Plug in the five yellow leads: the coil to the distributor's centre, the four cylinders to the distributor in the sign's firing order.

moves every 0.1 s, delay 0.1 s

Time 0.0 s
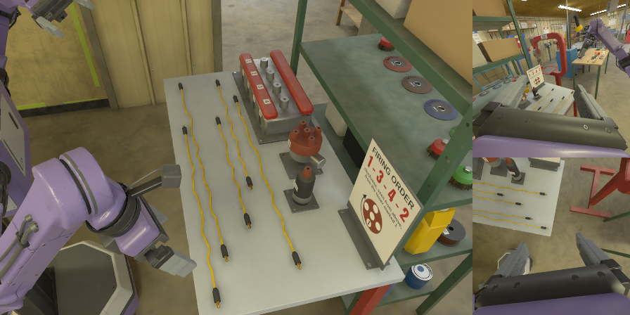C546 R474631330540590518555492417094e396644313 L400604468578507438440535428094e301637553

hold
B504500497
B515500489
B529499479
R505502501 B542499469
B552498463
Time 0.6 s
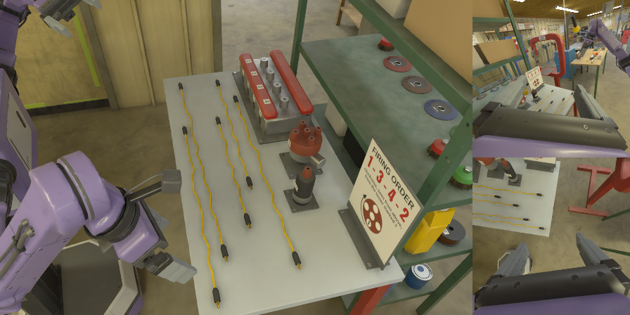C546 R476631326541590516552492415094e399644313 L408604467576506435437535431094e310637556

B559498458
R501501499 L502500499 B561498456
B560498457
B555498460
B546498467
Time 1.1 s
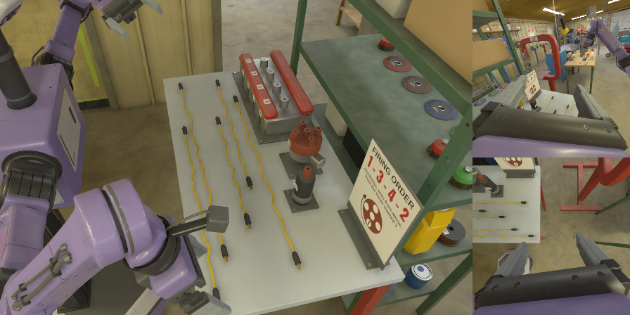C546 R490632312542590509538492408094e410644312 L445604463564507424427535441094e360637565

B534499476
B520499486
R495497501 L493498501
hold
hold
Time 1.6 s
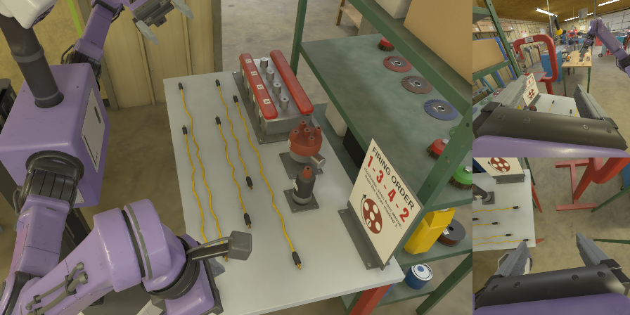C546 R495632306543590507532492406094e416644310 L460604459559507420423535446094e386637567

hold
hold
hold
hold
hold
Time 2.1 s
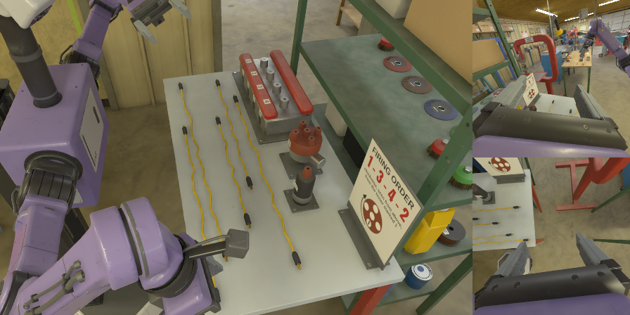C546 R495632306543590507532492406094e415644310 L459604459560507420423535446094e385637567

hold
hold
hold
R501506512498497501500 L503509508504500502500 B500500500
R501512525496493503493 L504518517508500505493
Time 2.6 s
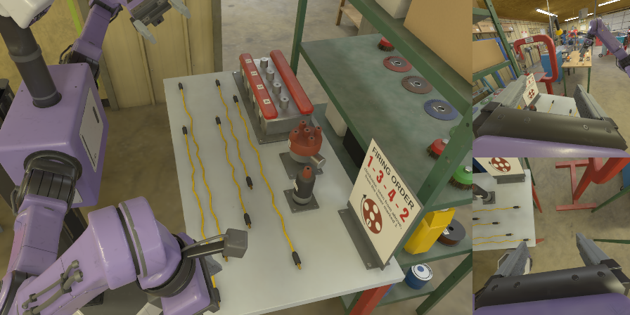C546 R495632306543590507532492406094e415644310 L459604459560507420423535446094e385637567

R503520542494489504500 L507530530513499508500
R505526555492486506494 L509539539517499510496
R505530562491484507500 L511545544519499512500
R505532564490483507496 L511547545521499512496
R504533565491483507500 L510548546521499513500
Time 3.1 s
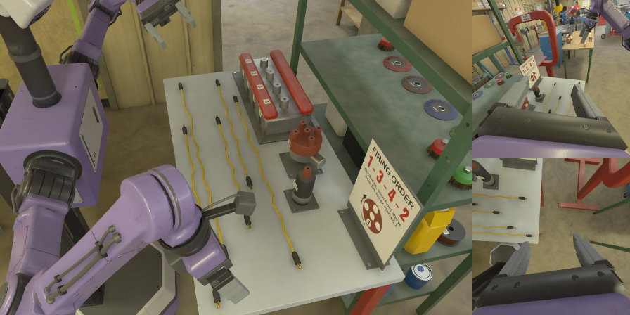C546 R496640324536593504547486413079e416646310 L462617472559528424420536452079e382642569

R504533565491483507496 L510548546521499513496
R505533566491483507500 L510548547521499513500
R505533566491483507496 L510548548521499513496
R505533566491482507500 L510548548522499513500
R505533566491482507496 L510547548522499513496
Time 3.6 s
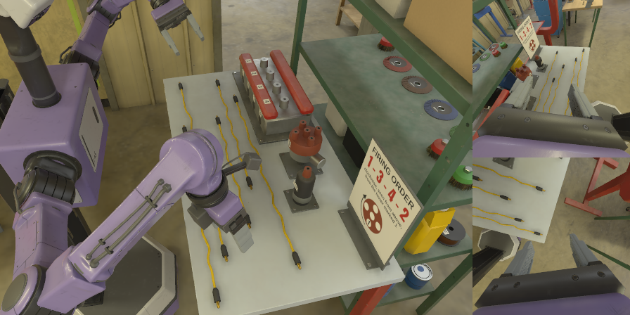C546 R498653349527596498567480428071e421645312 L466636490552557437415534461071e380646570

R505532565491482507500e533490521 L510547548522499513500
R505532565491483507496 L510546548521499513496
R506532566491483507500 L510546549521499513500
R506533566490483507496 L509546549522499513496
R506532566490482507500 L509546550522499513500
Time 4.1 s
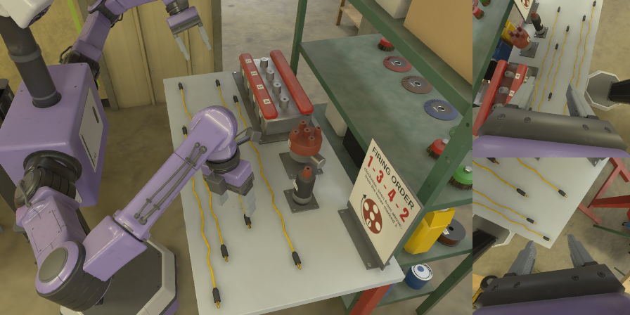C546 R499665374519598491583479449059e434640321 L470654509540581457409528469059e382646570

R505532565491482506496 L509545550522499512496
R505532564491483506500 L509544550522498512500
R505532565491483506496 L509544549522498512495
R506532565491483507500e537500556 L509544549522498513500
R507532565491483507495e535502562 L509544550522499513496
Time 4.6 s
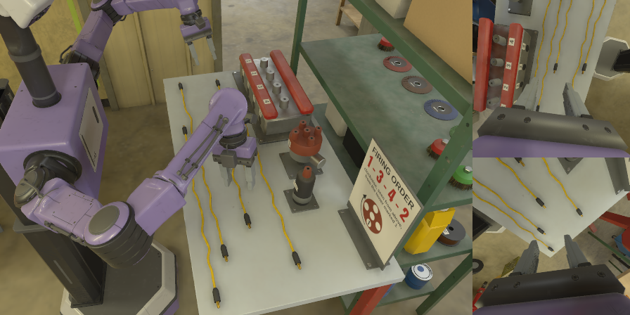C546 R501678400513597481594482472051e449637337 L473672528526595483406521474050e385645569

R507532565491483507500e531504565 L510543550522499512500
R507532565491482506496e526505568 L509542550522499512496
R506531565491482506500e521507571 L509542550522499512500
R506532564490482506496e516510575 L508542550522499512496
R507532564490483506500 L508542550521499512500
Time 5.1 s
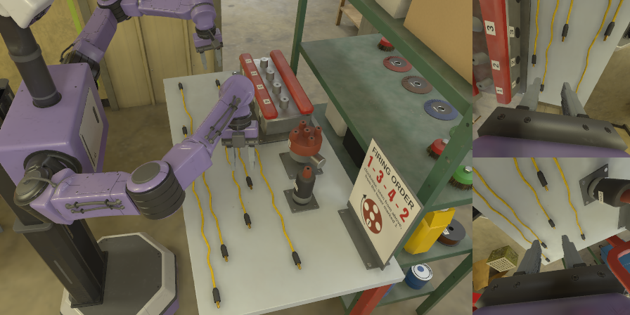C546 R504690425509595471599490497038e460638363 L476689547508599511403511477038e391642567

R507534563490483506496 L508542549521499512496
R508536562491484506500 L508542548520499511500
R508539557493486505500 L507542544518500510500
R507538541495490503500 L504539536513500506500
R505535524 L502533526
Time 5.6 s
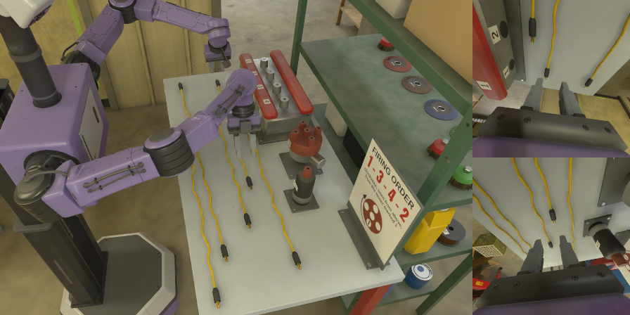C546 R506705448508592461598499518034e462644394 L479705566492593536403501478034e401640564

R504524510 L501522515
R502513503501499500497 L500511506501500500497
R502505500501500499497
R501501500 L500501500500500500500
R500500500500500500500
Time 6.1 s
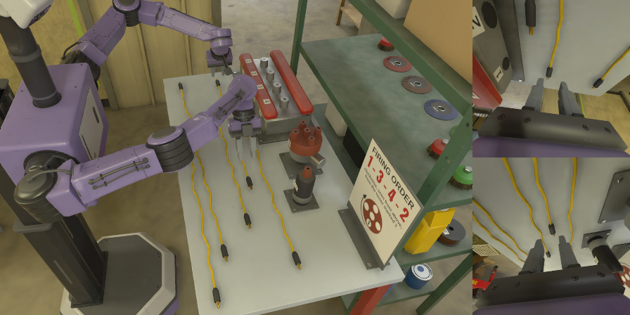C546 R507712453509591460598500522031e460651403 L479712571491591539403500478031e404643563

hold
hold
hold
R502513494 L501512507
R504524489 L501523513
R504525489 L501524514
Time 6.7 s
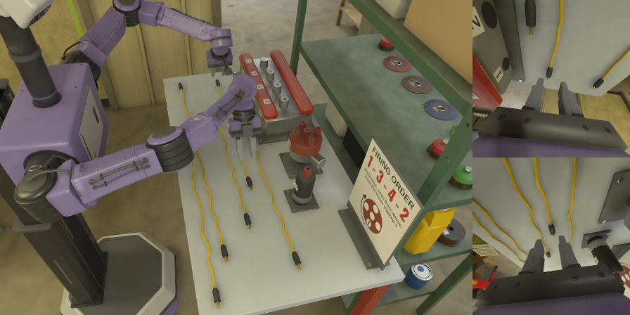C546 R507713452509591460598500522031e461651403 L479713571491591540403500478031e404643563

hold
hold
hold
hold
hold
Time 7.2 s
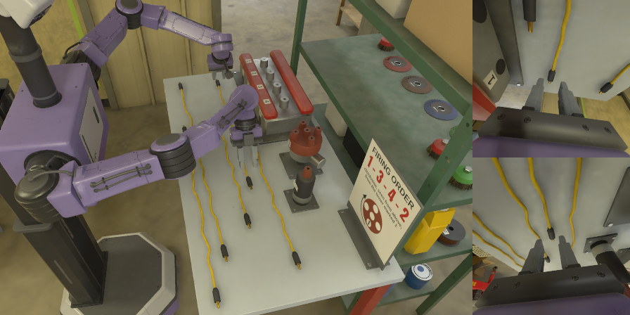C546 R508719450509591460598500522031e462654400 L480719575491591539403500478031e405645564

R501510496500499500497 L500510503501500500497
R502519492 L499519508
R502528487 L497528511
R503531486501500499500 L497531513500500500500
R502528488 L497528512
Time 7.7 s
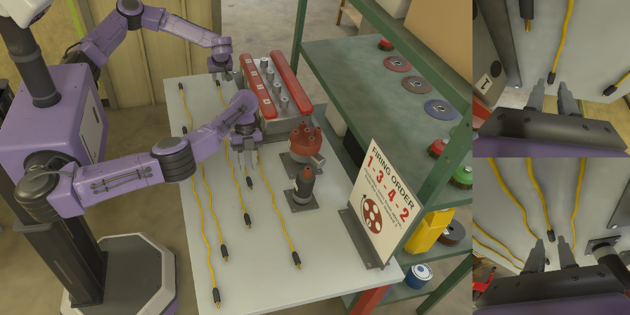C546 R509723448509591460597500523028e463656399 L479723577491591540403500478028e405647564

R502522490 L498522510
R501513494 L499513506
R500507496500500500500 L499507503
hold
R500501499500500500472 L499501500500500500472
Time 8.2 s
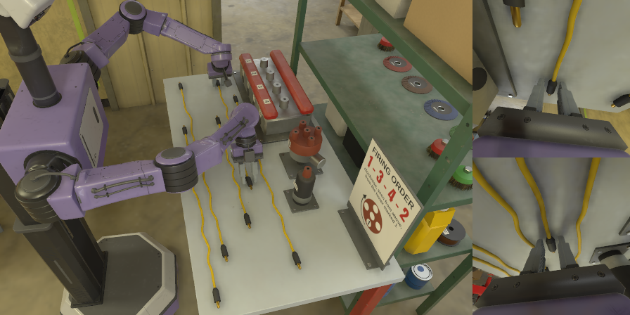C546 R509731444510592461597499522028e464660395 L479731580491591540403500478028e406650564

R500500500
hold
hold
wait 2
R500488500502501499500 L500489499498498498500
R500475500505503498500 L500476499496496496500
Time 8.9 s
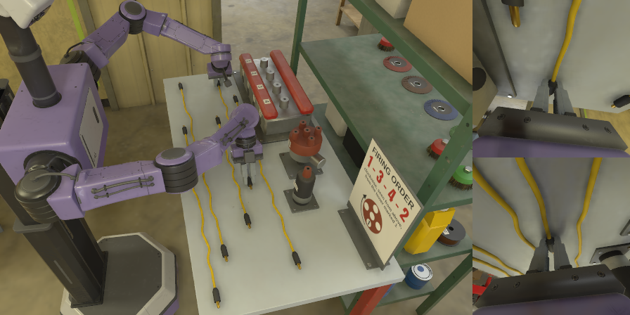C546 R509732444510592461597499522015e464661395 L479732580491591540403500478015e406650564

R499460500511506496500 L500460498492493491500
R498452499515509495500 L499451497489491488500e468499512
R498448498519510494500e503483455 L498447495487489485500e466501513
R498448499520511493500 L499448495486488484500
R499450499521512493500 L500450494485487484500
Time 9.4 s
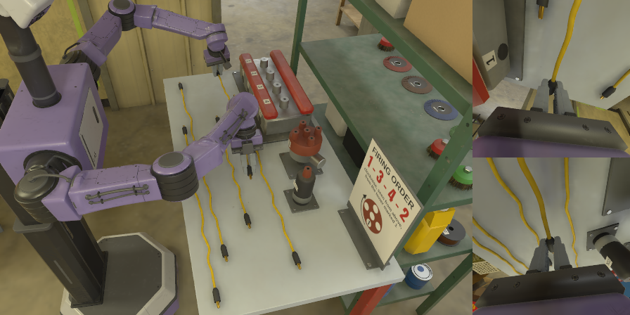C546 R509716444512596476599491513015e465654385 L478716579500596528406510467015e397649567

R499453499521512492500 L500454493485487484500
R499457499521512493500 L501458490485488484500
R499461498521512492500 L501461487485488484500
R500464497521512493500 L502463484485488484500
R500466496521512493500 L503465482484487484500
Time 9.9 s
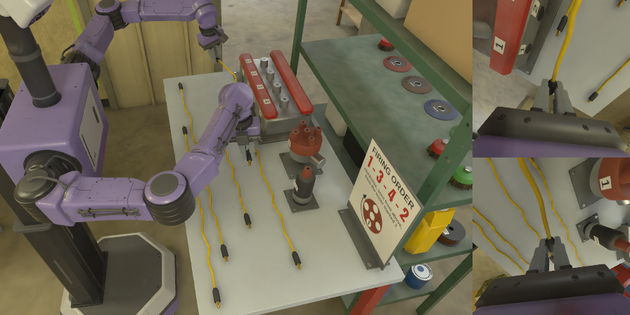C546 R509699444520598501598480492015e465651368 L479699576519598510417521449015e386651570

R501467496521511493500 L504466479484487484500
R501469496520511492500 L505467477484487483500
R501471495520512492500 L506470474485488483500
R501474494521512492500e491517471 L506473472485488483500
R502479493521512493500 L507479469485488484500
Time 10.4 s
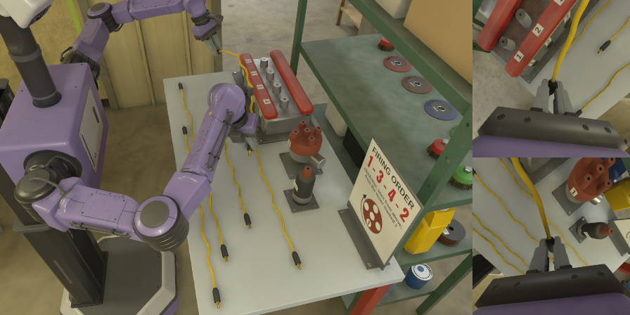C546 R509687442532592523592475471015e462654355 L481686567540592496433526431015e378655572

R504484493521511493500 L509486465485487484500
R511489493521511492500 L514492462484487484500
R520494495521512492500 L520498460484487483500
R537496498521512492500 L530504459484488483500
R553497500520512493500 L540507458485488483500
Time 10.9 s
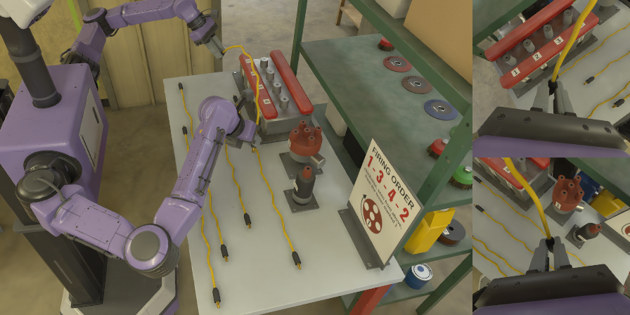C546 R513681440546579542584478450015e458663344 L486682554560579488452523416015e373660572

R565498501519511493500 L548510456486489484500
R571499500518510493500e505524515 L553511453487489485500
R572500499517510493500 L555511451487490486500
R571500497517509493500 L556510450488490486500
R567500498517510493500 L556510450488490486500
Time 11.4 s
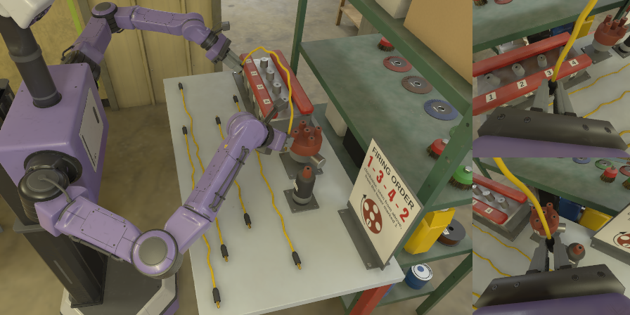C546 R538680441558562552574486434015e459671347 L505685537577562486470515406015e381655571

R563500499518510493500 L555511452487490485500
R550501504519511492500 L552510460486490485500
R537502510518511492500 L546510469486490485500
R522505519514508494500 L540509480490493488500
R512506525 L533508488
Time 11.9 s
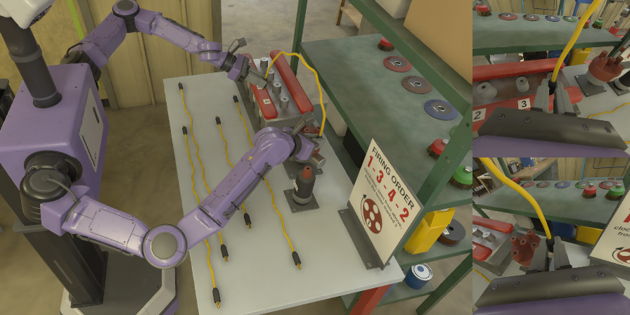C546 R559681442570543556563497423015e461678355 L525689521589545488486503401015e401650566

R505505522 L523506494
R502504515
hold
hold
R499499500 L500500500500500500500
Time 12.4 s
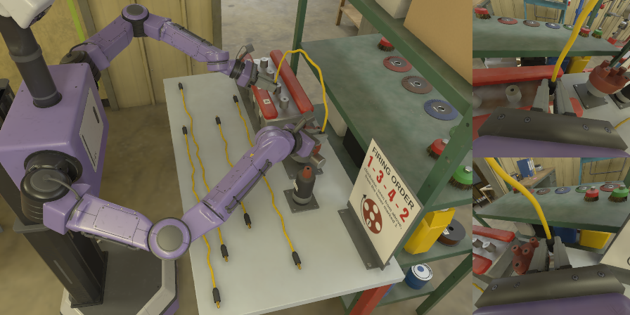C546 R561682449573539556561500421015e462681361 L533691519591540489488500401015e409653563

hold
hold
R502499512 L506500500
R503499524e505499523 L512500499
R504498535e506497532 L517501498
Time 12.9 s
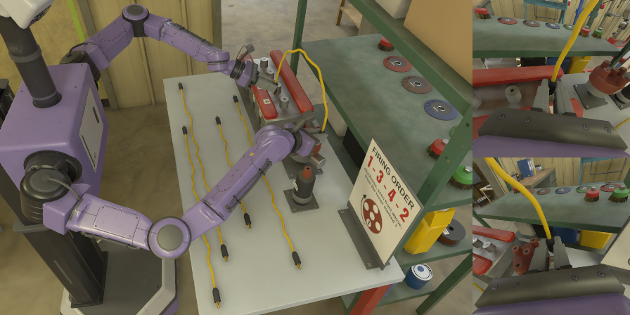C546 R561682450573539557562500421015e462681362 L533691519591540489488500401015e410653563

R505498539e506496537 L520502498
R506498540 L520503498
R505499538 L518504498
R505503530 L514505498
R504507522 L510506499
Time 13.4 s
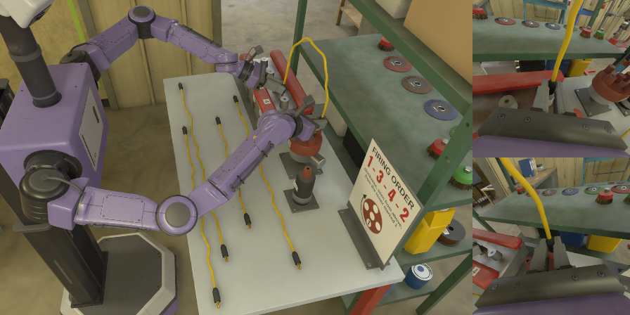C546 R563682465573539557562500421015e464679376 L541692519591540489488500401015e416652559

hold
R501504506
L500501499
hold
hold
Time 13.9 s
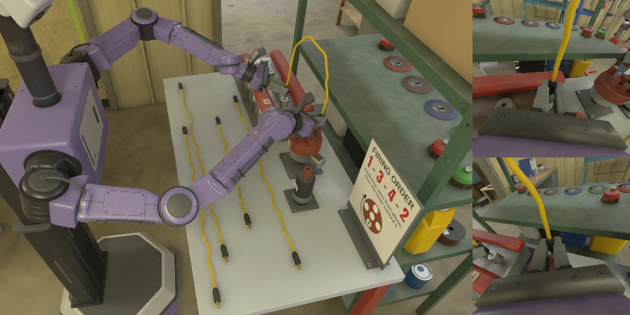C546 R564683469573539557562499421015e464678381 L543694519591540489488500401015e418653558

L500500500
hold
R500502499 L500502500
R500504499 L499504500
R500507499 L499507500
R500508500500501501500 L500508501
R500509500 L500509501
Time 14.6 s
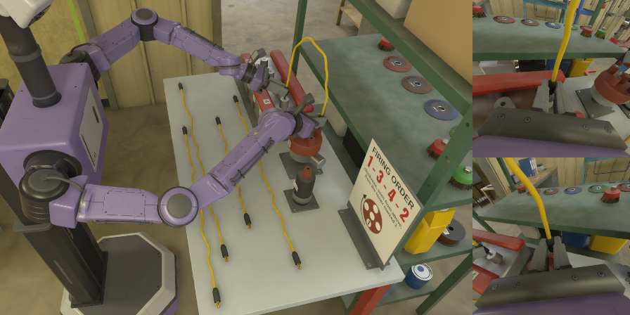C546 R564685469573539557562500421015e464679381 L543695518591540489488500401015e418654558

R500510500 L500510500
R500509500 L500508500
L500507500
hold
hold
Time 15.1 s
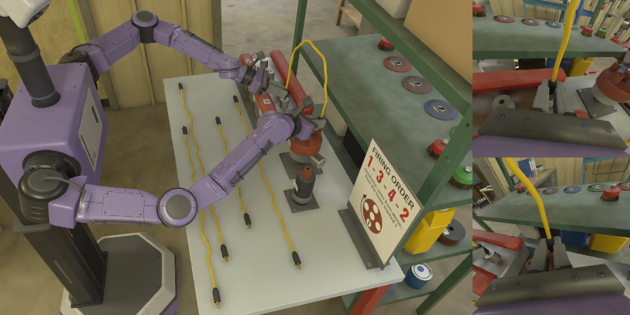C546 R564686469573538556561500421015e464680382 L543697519591539489488500401015e418656558

hold
R502513500499500503500 L501512500499500502500
R502518500 L501517500499500503500
R502522501498500504500 L502520500499500504500
R502521501498500504500 L502520500500500505500
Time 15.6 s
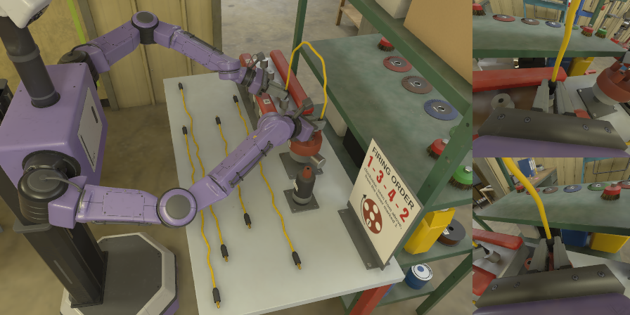C546 R564688469573538556561500421015e463681382 L543698519591539489488499401015e418657558

R503522501497500505500 L503521500
R504524501497499506500 L503523501500500506500
R504525501 L503524501
R504525501497500507500 L503524501
hold
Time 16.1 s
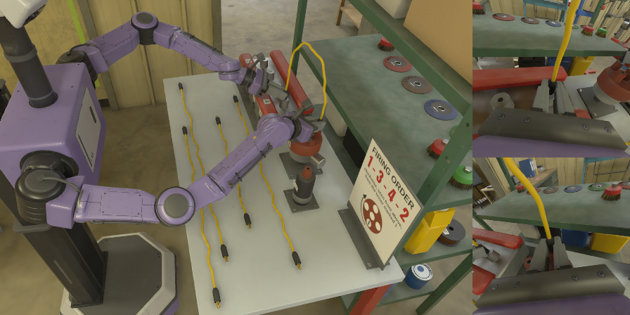C546 R564688469573538557561500421015e463681383 L543699519591539489488499401015e419657557

hold
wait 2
R504522502
R504523502497500506500
hold
hold
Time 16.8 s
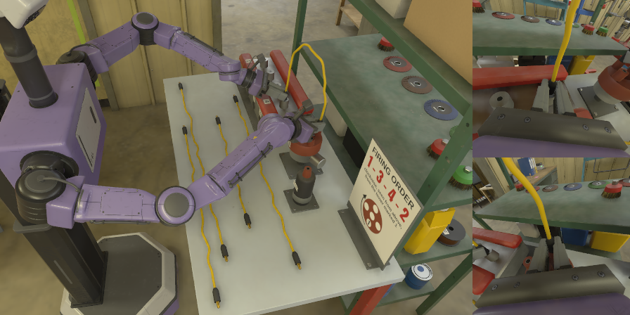C546 R564689469573539556561500421015e463680383 L543700519591540489488499401015e420658557

hold
R503515501498500504500 L502514500500500504500
R502508500499500502500 L501507500500500502500
R501502500500500500500 L500502500500500500500
R500497500500500499500 L499497500500500499500
R500496500 L499496500
hold
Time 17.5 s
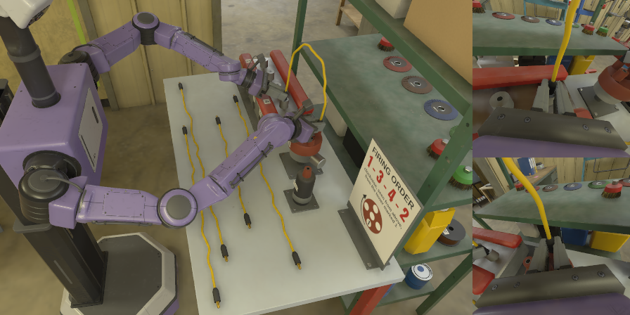C546 R564689469573539556561500421015e463681381 L543700519591539489488500401015e418657558

hold
hold
R500496500501500499512 L499496500500500499512
hold
hold
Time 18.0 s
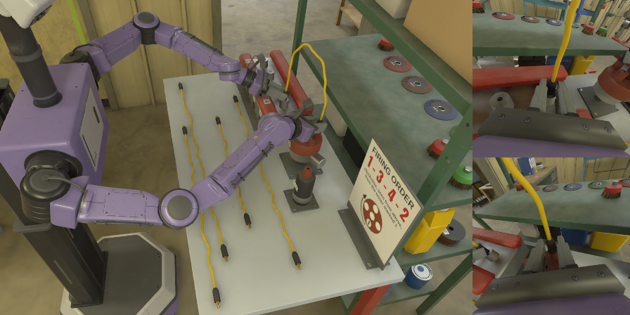C546 R564688469573539556561500421027e464680381 L543699519591539489488500401027e418657558

hold
R499501498 L498502500
R490498491 L487499502
R479495484499499500500e497510471 L474495503501501501500
R471494479494497502500 L465492504506504505500e474487515
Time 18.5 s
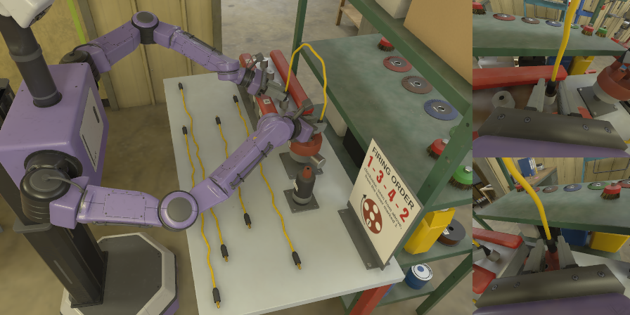C546 R563688468573539556561500421027e463681380 L541699519591539489488500401027e417657559

R469495478488493504500 L462492503510508510500e476475511
R469498478482490506500 L463494503513511515500e478466507
R470501478479488508503 L464495503515513517503
R470502478478487508500 L465494504516513518500
R469503478478487509500 L464493504516513518500
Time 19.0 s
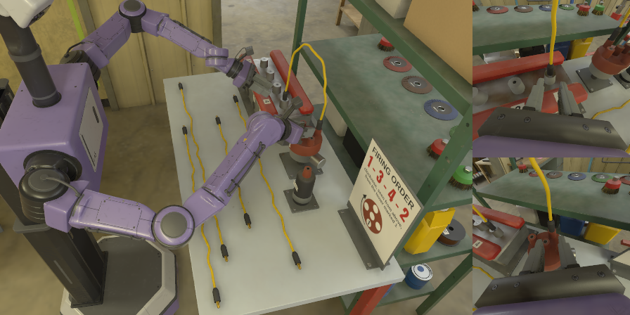C546 R551687459565553555569490428030e463678367 L527696520583553486476511404030e408649563

R469505477478487509500 L463492504516514518500
R469508477477487509500 L463491503515514518500
R470511477477487509500 L463491503515514519500
R471514476477487509503 L463491502516514519503
R472516476478487509500 L463492502516514519500
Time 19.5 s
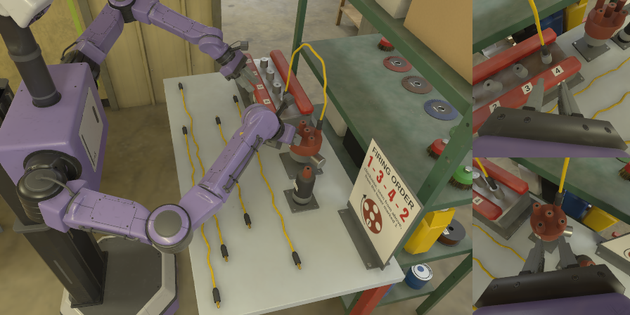C546 R540690450550574545581479446030e464669360 L513692522566574486456522413031e401639563

R473517475478488509500 L462492500516514518500
R473517475478488509500 L462495497516514518500
R474518476477488509500 L462497494516514518500
R474518476477488509500 L465501490516513518500
R475519475478488509500 L467505486516513518500
